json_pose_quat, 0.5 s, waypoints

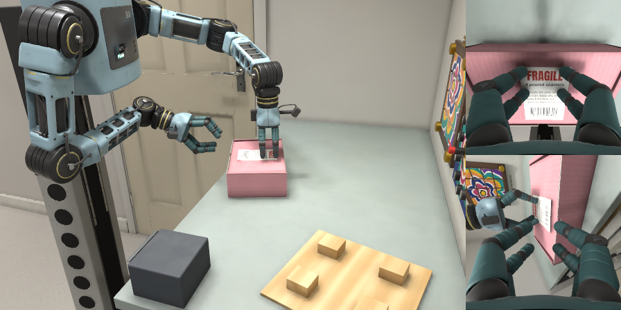R 331 38 124, 91 4 -41, -41 -2 -91, 28, tips 18 -22 131, 19 22 131, -19 22 131, -19 -22 131. L 491 44 90, 2 0 -100, 4 -100 0, 42, tips 19 29 131, 19 -29 131, -19 -29 131, -19 29 131. Base. Camera 526 -957 517, -13 91 -40, 99 12 -5
{"right": {"position": [0.331, 0.038, 0.124], "rotation": [0.391, -0.608, 0.579, -0.376], "gripper": 0.028, "thumb": [0.018, -0.022, 0.131], "index": [0.019, 0.022, 0.131], "middle": [-0.019, 0.022, 0.131], "ring": [-0.019, -0.022, 0.131]}, "left": {"position": [0.491, 0.044, 0.090], "rotation": [0.001, 1.000, 0.022, 0.008], "gripper": 0.042, "thumb": [0.019, 0.029, 0.131], "index": [0.019, -0.029, 0.131], "middle": [-0.019, -0.029, 0.131], "ring": [-0.019, 0.029, 0.131]}, "base": [0.000, 0.000, 0.000]}

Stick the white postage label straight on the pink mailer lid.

{"left": {"position": [0.452, 0.043, 0.103], "rotation": [-0.001, 1.000, 0.024, 0.003], "gripper": 0.041, "thumb": [0.018, 0.029, 0.131]}}
